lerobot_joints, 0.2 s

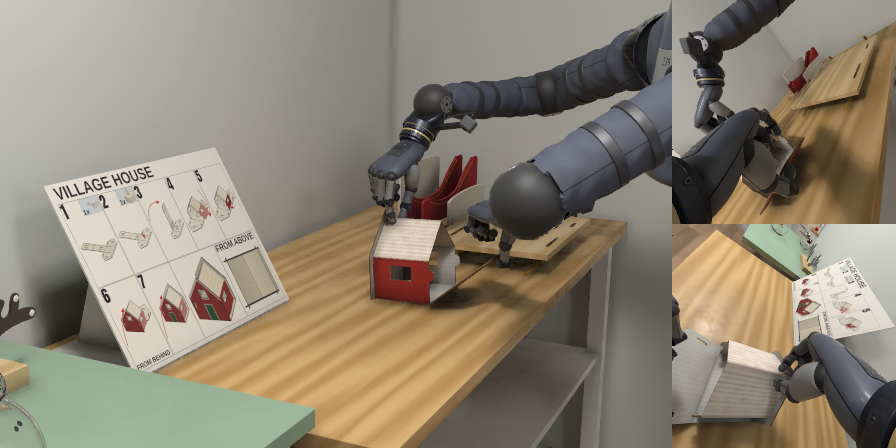R joints 53 60 -62 109 74 -53 -4, 515 -210 141, 1 0 -100, 67 74 1, 3, tips 15 34 124, 16 59 125, 7 44 67, -10 41 60, -21 41 54. L joints 61 19 -105 115 -4 -36 68, 349 -159 94, 17 -42 -89, -32 83 -46, 34, tips 15 -13 110, 16 -80 111, 6 -44 74, -10 -40 66, -21 -39 60. Torso joints 679. Base. Camera 481 1485 520, 8 -97 -23, -100 -9 0
{"right_j1.pos": 53.1, "right_j2.pos": 59.9, "right_j3.pos": -62.4, "right_j4.pos": 108.8, "right_j5.pos": 73.9, "right_j6.pos": -53.4, "right_j7.pos": -4.2, "right_grip.pos": 3, "right_thumb_x.pos": 14.5, "right_thumb_y.pos": 34.2, "right_thumb_z.pos": 123.8, "right_index_x.pos": 15.9, "right_index_y.pos": 59.2, "right_index_z.pos": 125.0, "right_middle_x.pos": 6.7, "right_middle_y.pos": 44.2, "right_middle_z.pos": 67.3, "right_ring_x.pos": -10.1, "right_ring_y.pos": 41.1, "right_ring_z.pos": 60.1, "right_little_x.pos": -21.3, "right_little_y.pos": 40.7, "right_little_z.pos": 54.4, "left_j1.pos": 61.1, "left_j2.pos": 19.4, "left_j3.pos": -105.3, "left_j4.pos": 114.8, "left_j5.pos": -3.6, "left_j6.pos": -35.9, "left_j7.pos": 68.3, "left_grip.pos": 35, "left_thumb_x.pos": 15.5, "left_thumb_y.pos": -13.0, "left_thumb_z.pos": 109.7, "left_index_x.pos": 15.6, "left_index_y.pos": -80.0, "left_index_z.pos": 110.7, "left_middle_x.pos": 6.4, "left_middle_y.pos": -43.5, "left_middle_z.pos": 73.8, "left_ring_x.pos": -9.6, "left_ring_y.pos": -40.3, "left_ring_z.pos": 66.3, "left_little_x.pos": -21.4, "left_little_y.pos": -39.0, "left_little_z.pos": 59.6, "t1.pos": 678.7, "forward.pos": 0.0, "left.pos": 0.0, "turn_left.pos": 0.0}

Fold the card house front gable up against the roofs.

{"right_j1.pos": 52.5, "right_j2.pos": 60.1, "right_j3.pos": -62.7, "right_j4.pos": 109.8, "right_j5.pos": 73.3, "right_j6.pos": -53.2, "right_j7.pos": -3.2, "right_grip.pos": 0, "right_thumb_x.pos": 16.5, "right_thumb_y.pos": 40.1, "right_thumb_z.pos": 122.7, "right_index_x.pos": 16.7, "right_index_y.pos": 54.5, "right_index_z.pos": 123.8, "right_middle_x.pos": 6.7, "right_middle_y.pos": 44.2, "right_middle_z.pos": 66.3, "right_ring_x.pos": -10.1, "right_ring_y.pos": 42.1, "right_ring_z.pos": 59.1, "right_little_x.pos": -21.3, "right_little_y.pos": 40.6, "right_little_z.pos": 53.4, "left_j1.pos": 63.9, "left_j2.pos": 18.7, "left_j3.pos": -104.4, "left_j4.pos": 113.5, "left_j5.pos": -0.3, "left_j6.pos": -33.9, "left_j7.pos": 67.8, "left_grip.pos": 34, "left_thumb_x.pos": 15.6, "left_thumb_y.pos": -13.0, "left_thumb_z.pos": 109.3, "left_index_x.pos": 15.7, "left_index_y.pos": -80.2, "left_index_z.pos": 110.8, "left_middle_x.pos": 6.5, "left_middle_y.pos": -43.5, "left_middle_z.pos": 73.5, "left_ring_x.pos": -9.6, "left_ring_y.pos": -40.3, "left_ring_z.pos": 66.5, "left_little_x.pos": -21.0, "left_little_y.pos": -39.2, "left_little_z.pos": 58.8, "t1.pos": 678.4, "forward.pos": 0.2, "left.pos": 0.0, "turn_left.pos": 0.0}
